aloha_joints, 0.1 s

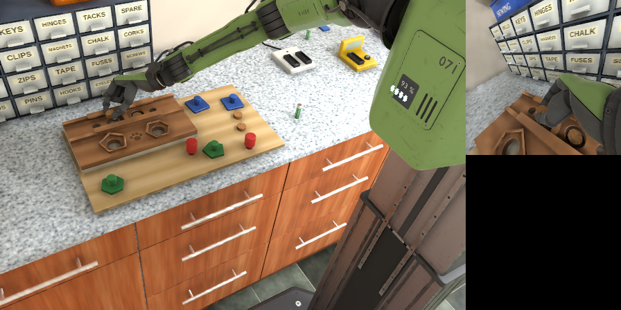R joints -21 55 61 3 126, 392 -623 981, 67 26 -69, 36 -93 0, 8, tips 16 31 124, 15 64 125, 7 44 66, -10 42 59. Torso joints 927. Base. Camera 569 260 1722, -38 -59 -71, -88 47 8
[-0.364, 0.957, 1.066, 0.060, 2.204, 0.08, 0.016, 0.031, 0.124, 0.015, 0.064, 0.125, 0.007, 0.044, 0.066, -0.010, 0.042, 0.059, 0.927, 0.000, 0.000, 0.000]

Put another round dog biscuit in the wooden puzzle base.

[-0.361, 0.949, 1.056, 0.070, 2.196, 0.00, 0.016, 0.036, 0.123, 0.016, 0.058, 0.124, 0.007, 0.044, 0.066, -0.010, 0.042, 0.058, 0.927, 0.000, 0.000, 0.000]
